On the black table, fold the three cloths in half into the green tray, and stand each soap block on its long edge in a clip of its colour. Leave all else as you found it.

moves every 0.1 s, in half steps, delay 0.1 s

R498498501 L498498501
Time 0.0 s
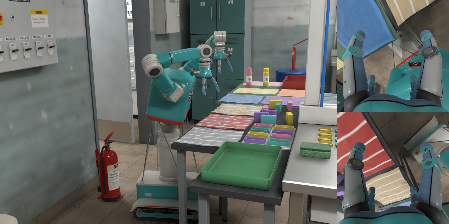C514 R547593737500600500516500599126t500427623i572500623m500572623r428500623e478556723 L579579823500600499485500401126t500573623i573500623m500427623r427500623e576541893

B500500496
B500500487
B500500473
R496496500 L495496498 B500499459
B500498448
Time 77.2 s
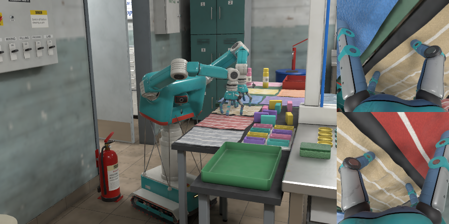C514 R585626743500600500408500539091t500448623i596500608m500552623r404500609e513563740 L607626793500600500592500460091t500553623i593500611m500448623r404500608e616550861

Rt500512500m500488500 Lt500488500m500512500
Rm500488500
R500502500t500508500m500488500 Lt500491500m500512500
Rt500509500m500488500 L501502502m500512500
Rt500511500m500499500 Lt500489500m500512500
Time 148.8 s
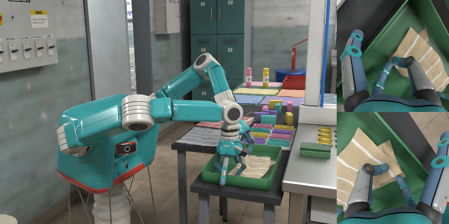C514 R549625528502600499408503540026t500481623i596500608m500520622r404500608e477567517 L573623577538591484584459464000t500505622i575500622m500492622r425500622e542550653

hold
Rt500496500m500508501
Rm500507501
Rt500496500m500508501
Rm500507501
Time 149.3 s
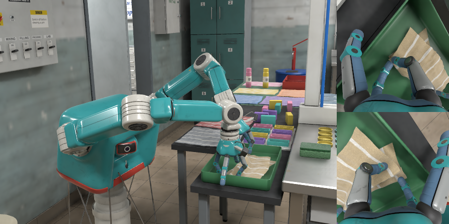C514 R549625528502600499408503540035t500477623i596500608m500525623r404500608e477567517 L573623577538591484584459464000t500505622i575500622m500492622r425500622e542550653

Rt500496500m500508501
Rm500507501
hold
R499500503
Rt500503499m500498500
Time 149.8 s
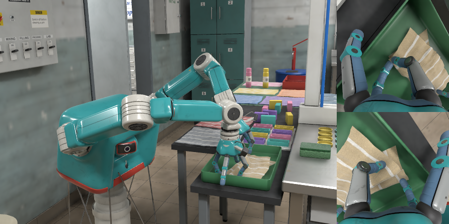C514 R549625528502600499408502540046t500472623i596500608m500531623r404500608e477567517 L573623577538591484584459464000t500505622i575500622m500492622r425500622e542550653

R498500501t500507498i497500503m500491498r503500503
Rt500510497i495500504m500486496r505500504
Ri495500504m500487496r505500504
Ri495500504m500493498r505500504
Rt500501501i495500504m500499501r505500504
Rt500499501i495500504m500503502r505500504
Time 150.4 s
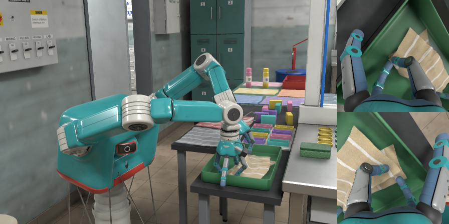C514 R549625528502600499408502540023t500482620i591500613m500518619r409500613e477568517 L573623577538591484584459464000t500505622i575500622m500492622r425500622e542550653

Ri495500504r505500504
Rt500499501i498500501m500503502r502500501
Ri502500498r498500499
Rt500499501i505500496m500503501r495500496
Ri507500494m500502501r493500495
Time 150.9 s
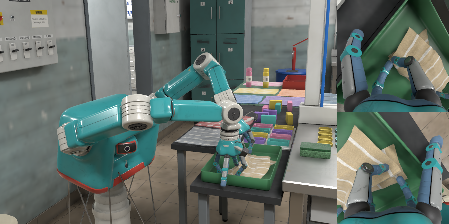C514 R549625528503600499408503540027t500481622i585500617m500521621r414500617e477567517 L573623577538591484584459464000t500505622i575500622m500492622r425500622e542550653

Ri508500494r494500495
Rm500502501r495500496
hold
R498496501499500498500i503500497r499500499
R496494502i502500498r499500499
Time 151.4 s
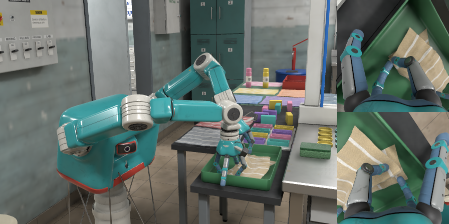C514 R549625528503600499408503540028t500480622i592500612m500522622r407500611e477567517 L573623577538591484584459464000t500505622i575500622m500492622r425500622e542550653

R496494500498500496500
R498494501t500495501m500503501r497500497
R498494501t500492501i502500498m500506501
R498496501499500498500
R498496501
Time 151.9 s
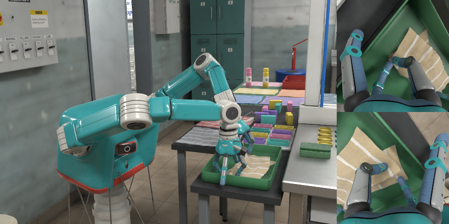C514 R549624528504600498408505540035t500476623i591500613m500524623r405500609e476566516 L573623577538591484584459464000t500505622i575500622m500492622r425500622e542550653

Rt500498500
hold
Rt500503500i506500495m500497500
Rt500505500m500495500
Rt500505500m500495500
Rt500505500m500495500
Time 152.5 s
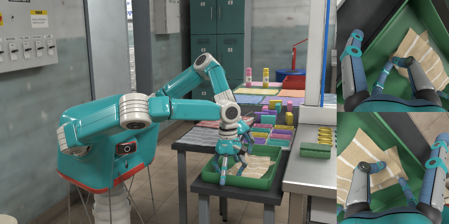C514 R549624528505600498408505540038t500474623i593500611m500526623r404500608e475566516 L573623577538591484584459464000t500505622i575500622m500492622r425500622e542550653

Rt500505500m500495500
Rt500505500m500495500
Rt500505500m500495500
Rt500505500m500495500
Rt500505500m500494500
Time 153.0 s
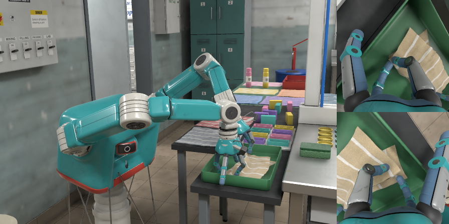C514 R549624528505600498408505540024t500482623i596500609m500519623r404500608e475566516 L573623577538591484584459464000t500505622i575500622m500492622r425500622e542550653

Rt500505500m500494500
Rt500505500m500494500
Rt500505500m500494500
Rt500505500m500494500
Rt500505500m500494500
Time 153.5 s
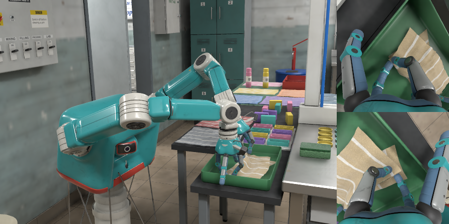C514 R549624528505600498408505540009t500489623i596500609m500512624r404500608e475566516 L573623577538591484584459464000t500505622i575500622m500492622r425500622e542550653

Rt500505500m500493499
Rt500505500m500492501
Rt500506499m500492501
Rt500508499m500491500
Rt500507496m500491496
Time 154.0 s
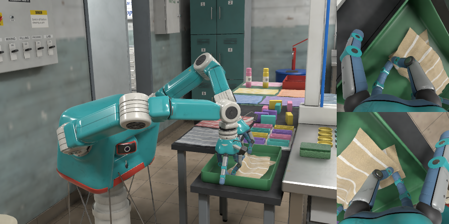C514 R549624528505600498408506540000t500493625i596500609m500506627r404500608e475566516 L573623577538591484584459464000t500505622i575500622m500492622r425500622e542550653

Rt500511494i498500502m500486494r503500503
Ri496500504m500486493r504500504
Ri495500505m500487494r505500504
Ri495500504r505500504
Rr505500504
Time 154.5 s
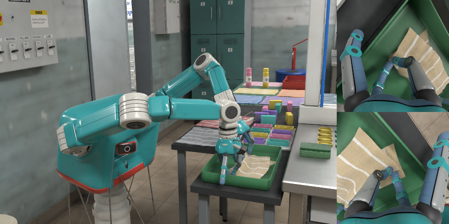C514 R549624528505600498408506540000t500492626i593500611m500504627r407500611e475566516 L573623577538591484584459464000t500505622i575500622m500492622r425500622e542550653

Rr505500504
Rr505500503
Ri501500499r502500501
Rr501500500
Rr503500501
R498498501r503500502
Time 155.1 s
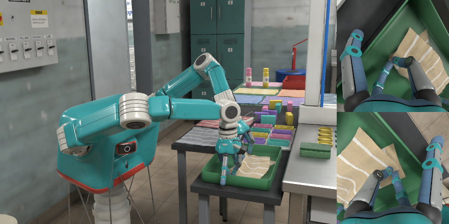C514 R549623528505600498408506540000t500492626i586500617m500504627r414500616e475566516 L573623577538591484584459464000t500505622i575500622m500492622r425500622e542550653

R498496501
R498494501i503500498
R500492500
R500490500
R498488501
R498488501
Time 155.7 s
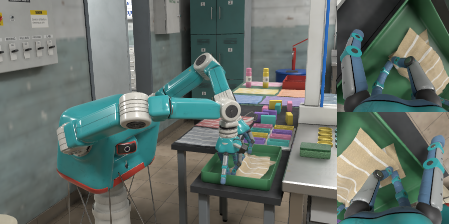C514 R549622528505600498408505540000t500492626i588500616m500504627r417500618e475566516 L573623577538591484584459464000t500505622i575500622m500492622r425500622e542550653

R498488501
R498490501
R498492501
R498492501
hold
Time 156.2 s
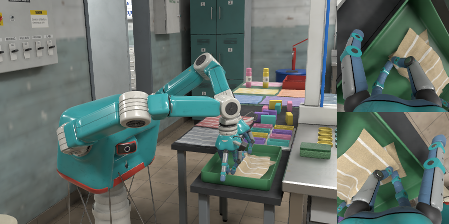C514 R549620528505600498408505540000t500492626i589500615m500504627r417500618e475565516 L573623577538591484584459464000t500505622i575500622m500492622r425500622e542550653

R498494501
hold
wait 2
R500494500 L498494501
R502492499499500498500 L500490500501500502500
R504488500498500496500e499490507 L502484499
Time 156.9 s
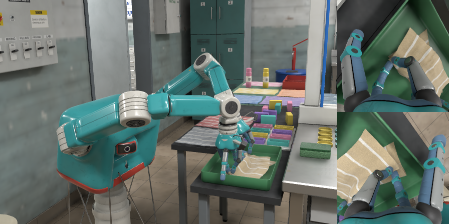C514 R549620528505600498408505540000t500492626i589500615m500504627r417500618e475565517 L573623577538591484584459464000t500505622i575500622m500492622r425500622e542550653

R504484500498500495500 L502482499
R506480499497500493500 L504478498501500502500
R505482498497500493500 L504478498
R505482498498500495500 L504478498
R505480498498500495500 L504476500
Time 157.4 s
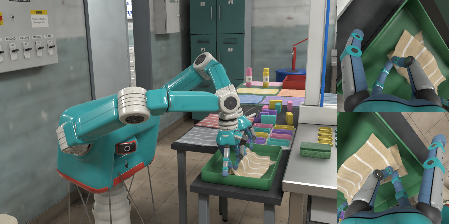C514 R551616527510599496409511540000t500492626i589500615m500504627r417500618e474562518 L574619576536592485584461463000t500505622i575500622m500492622r425500622e542550653

R507478497498500495500 L504476500501500502500
R507480497498500495500 L505478498
R508482499498500495500 L505480498
R508480499498500495500 L505480498
R507478497498500495500 L505476498
